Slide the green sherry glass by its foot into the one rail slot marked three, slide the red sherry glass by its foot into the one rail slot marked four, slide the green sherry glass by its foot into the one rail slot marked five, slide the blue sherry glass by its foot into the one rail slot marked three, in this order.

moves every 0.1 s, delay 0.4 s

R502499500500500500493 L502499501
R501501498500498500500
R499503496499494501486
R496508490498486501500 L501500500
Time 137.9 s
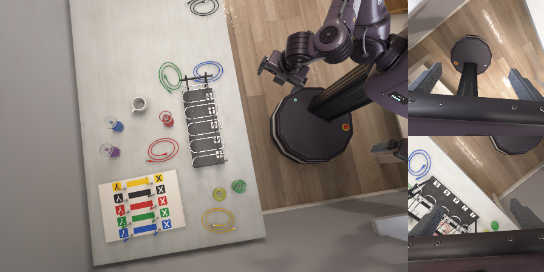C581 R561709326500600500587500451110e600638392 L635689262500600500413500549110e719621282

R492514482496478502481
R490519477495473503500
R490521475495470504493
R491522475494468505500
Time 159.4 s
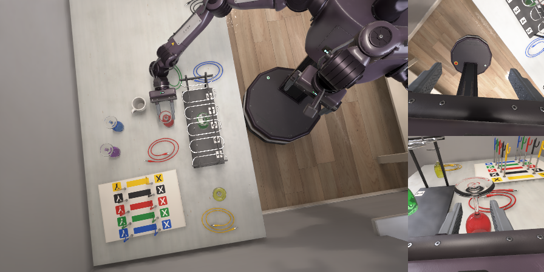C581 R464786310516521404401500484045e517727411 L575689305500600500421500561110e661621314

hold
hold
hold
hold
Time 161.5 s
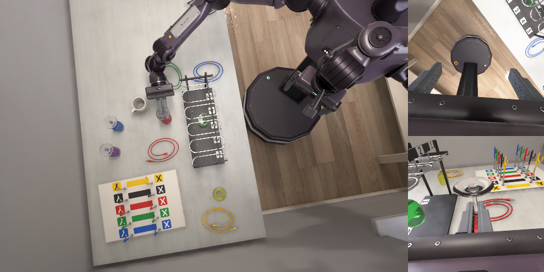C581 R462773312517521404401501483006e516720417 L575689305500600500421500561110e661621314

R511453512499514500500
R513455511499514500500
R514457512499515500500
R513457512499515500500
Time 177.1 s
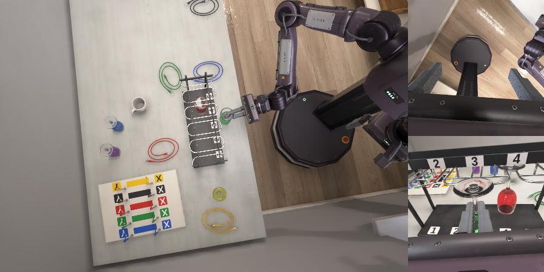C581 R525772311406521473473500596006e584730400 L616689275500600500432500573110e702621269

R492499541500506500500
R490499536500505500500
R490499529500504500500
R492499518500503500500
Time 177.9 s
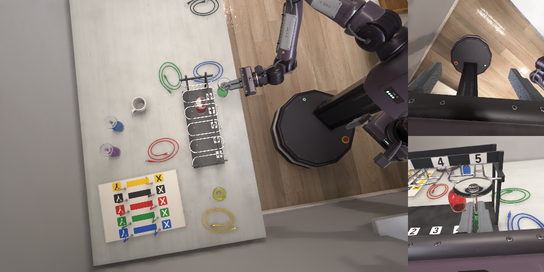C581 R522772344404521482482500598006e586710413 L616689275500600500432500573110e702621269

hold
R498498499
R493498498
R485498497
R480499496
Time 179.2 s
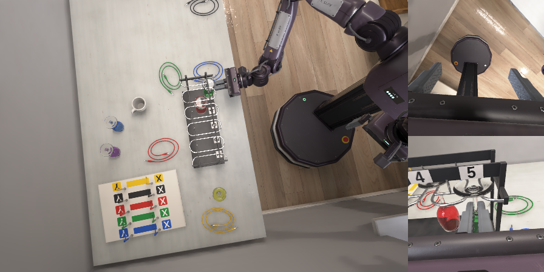C581 R505772342403521485484500599006e585709412 L616689275500600500432500573110e702621269

hold
R501499499
hold
R501499500
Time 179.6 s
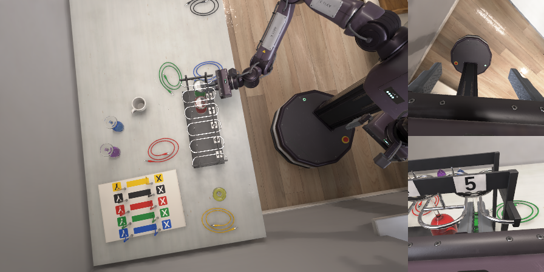C581 R497773341404521484484500599006e584711411 L616689275500600500432500573110e702621269

hold
hold
R502499500500500500515
hold
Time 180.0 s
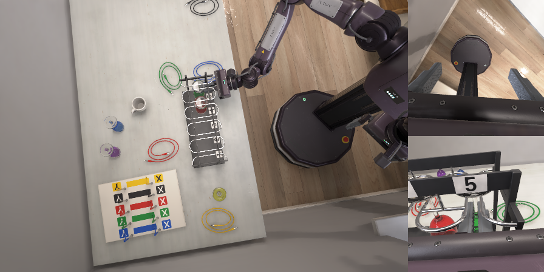C581 R496773340404521484484500599006e584711410 L616689275500600500432500573110e702621269

hold
hold
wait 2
R502498500
R506498500
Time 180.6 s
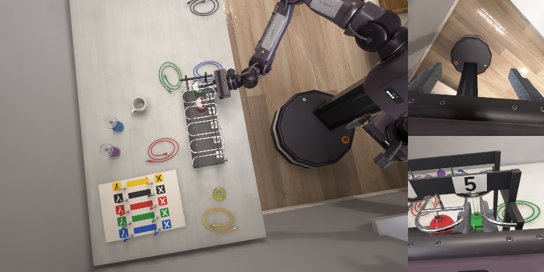C581 R496773340404521484484500599021e584711410 L616689275500600500432500573110e702621269

R511498501
R520497503
R528497504
R538498506
R544497506
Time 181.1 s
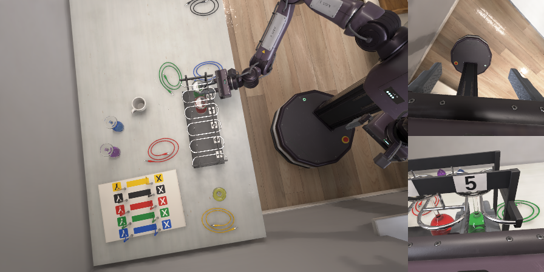C581 R497773341404521484484500599021e584711411 L616689275500600500432500573110e702621269

R540491506
R531483505
R515470502
R499459499
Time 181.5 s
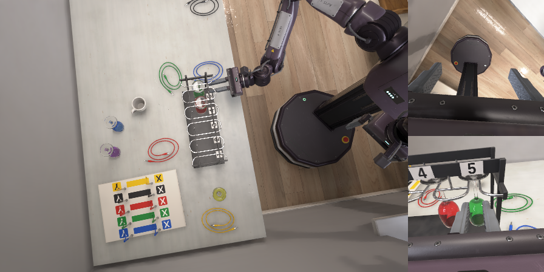C581 R511772343404522484484500599021e585709413 L616689275500600500432500573110e702621269

R495453499
R499452499500500501500
R502456499e513460508
R503462500e516463506
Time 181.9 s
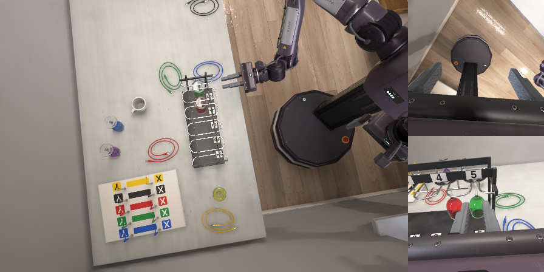C581 R522765345404522484484500599021e586703415 L617689275500600500432500573110e702621269

R503473500e513472505
R503485500
R502493500
R501497500
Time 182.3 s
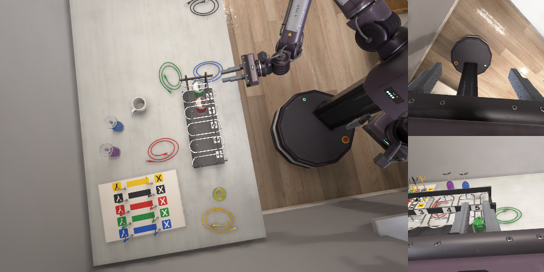C581 R520743344403521484484500599021e589684418 L616689275500600500432500573110e702621269

hold
hold
hold
B502497501
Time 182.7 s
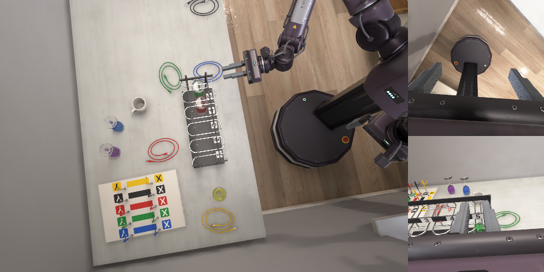C581 R521737344403521484484500599021e593676419 L617689275500600500432500573110e702621269

B505491503
B509483504
B512476506
B516471507
B519466509
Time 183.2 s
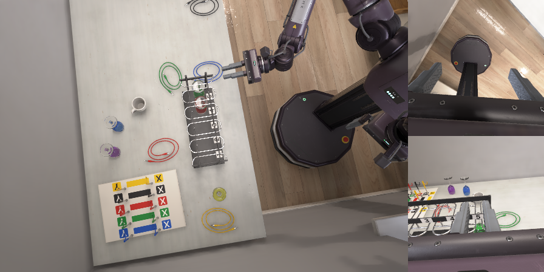C581 R520737344403521484484500599021e593675419 L616689275500600500432500573110e702621269

B522460510
B524456512
B526452513
B528449513
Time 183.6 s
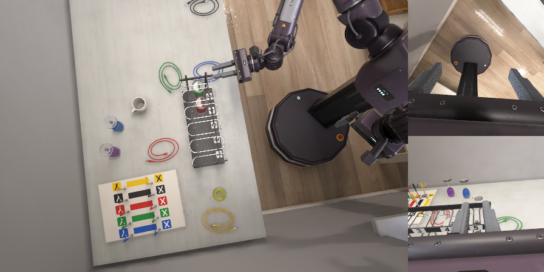C581 R510737345404521483482500598021e581676421 L607689277500600500430500572110e692621273

B530447514
B530445514
B530444514
B531445514
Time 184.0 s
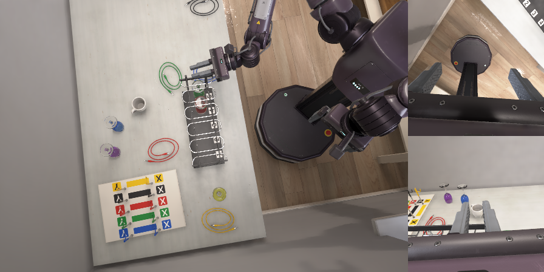C581 R488737345404521479479500598021e557675424 L588689281500600500428500569110e673621280

B530446514
B529447514
B528450514
B526453512
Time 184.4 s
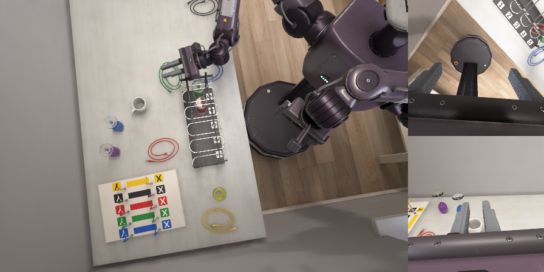C581 R461737345405521475474500597021e527675426 L564689285500600500425500566110e649621288

B523457511
B521462510
B518467509
B515473507
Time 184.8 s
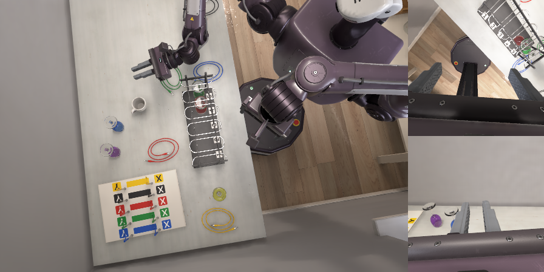C581 R435737343407521471470500595021e497675427 L540689288500600500422500563110e626621294

B511479505
B508485504
B504492502
hold
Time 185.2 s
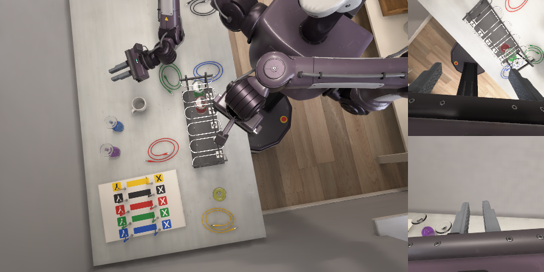C581 R418737342408521468467500595021e476675427 L524689289500600500420500561110e609621298

hold
hold
hold
hold
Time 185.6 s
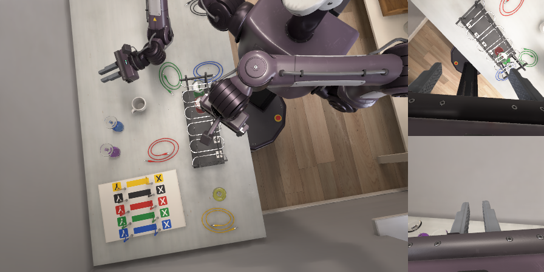C581 R408737340408521467466500594021e467675427 L516689289500600500419500559110e602621300

hold
hold
hold
R502501499500498500524
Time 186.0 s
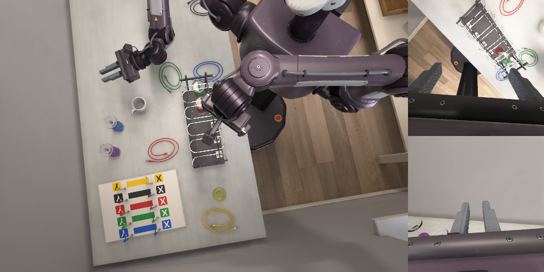C581 R410737340408521467466500594021e467675427 L517689289500600500420500559110e602621300

R501504498500495500500
R499509496500491500500
R498513494500486500500
R498515493500483500500
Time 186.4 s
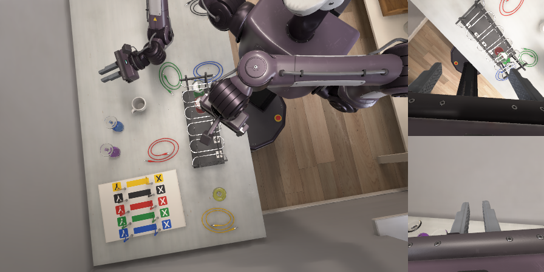C581 R409737340408521467466500594021e467675427 L516689290500600500420500559110e601621300

R499517493500482500500
R499517492500482500500
R499516492500482500500
R499517492500481500500
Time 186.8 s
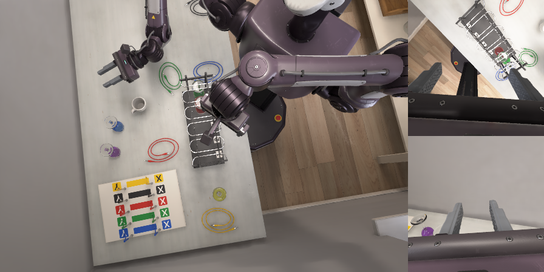C581 R408741338413521455454500589045e468674427 L516689289500600500420500559110e601621300

R499517492500481500500
R498517492500482500500
R498517492500482500500
R499516492500481500500
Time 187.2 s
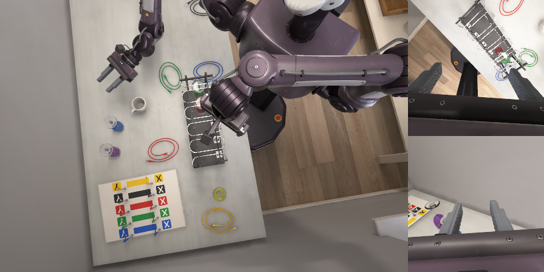C581 R407749335429521433431500573045e467674426 L516689290500600500420500559110e601621300

R499516493500481500500
R499516493501482500500
R499516492500482501500
R499516492500482501500
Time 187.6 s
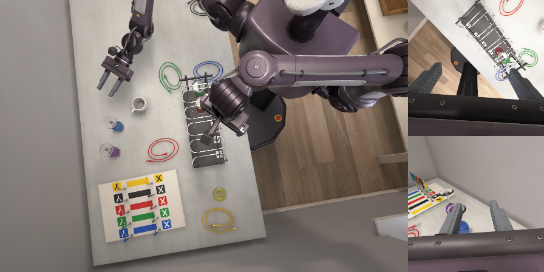C581 R405757331451521415414500550045e464681425 L516689290500600500420500559110e601621300

R499516492500482500500
R499515493500482500500
R499517493501481500500
R498517492501481500500
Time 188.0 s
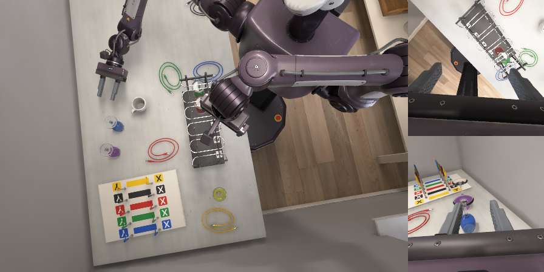C581 R404765328477521405403500524045e461692423 L516689290500600500420500559110e602621300

R500515492500482500500
R502511493500485500500
R503507493500487500500
R503503495500491500500
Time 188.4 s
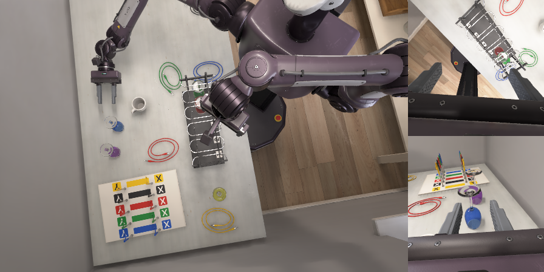C581 R403772325501521402400500499045e459708418 L516689290500600500420500559110e602621300

R503501496501495500500
hold
hold
R502498501500500501500
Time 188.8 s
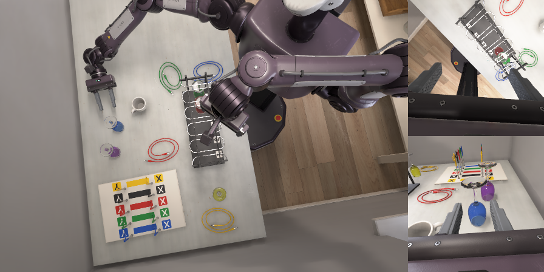C581 R402779321528520406404500472045e456719406 L516689289500600500420500559110e602621300

hold
R501499499
R503501495
R505503490
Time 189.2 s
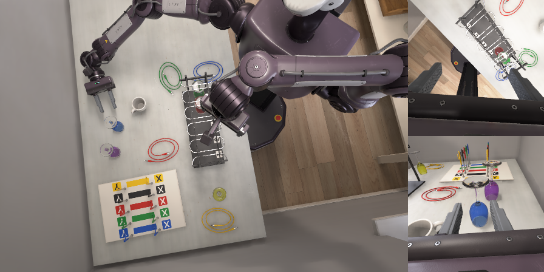C581 R403780320532521408406500467045e455719402 L516689290500600500420500559110e602621300

R507506481
R509509474
R510509474
R509507479500500500500
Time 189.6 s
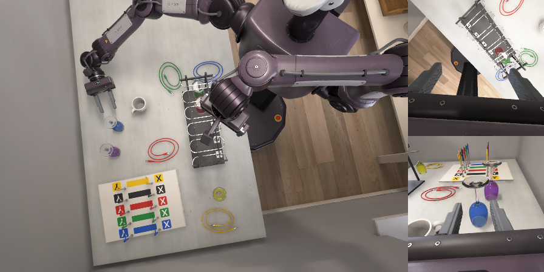C581 R403780319532521408406500467045e455720402 L516689290500600500420500559110e602621300

R506504486
R504502492
R503500497
hold
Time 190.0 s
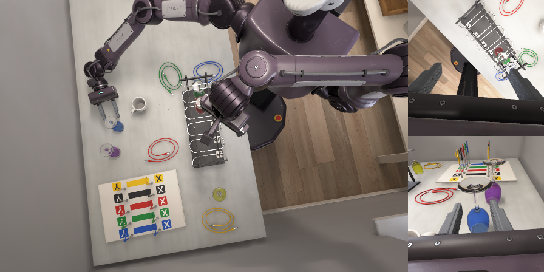C581 R406783310532521408406500467045e455722397 L516689289500600500420500559110e602621300

hold
R502499500500500500460
R502499500500500500460
R501498500500500500460
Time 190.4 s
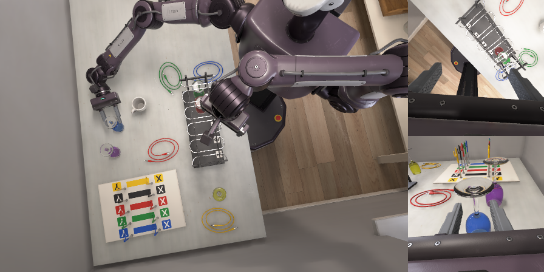C581 R408786305532521408406500467045e455723394 L516689290500600500420500559110e602621300

R501498501
hold
R502499500500500500464
R502498500
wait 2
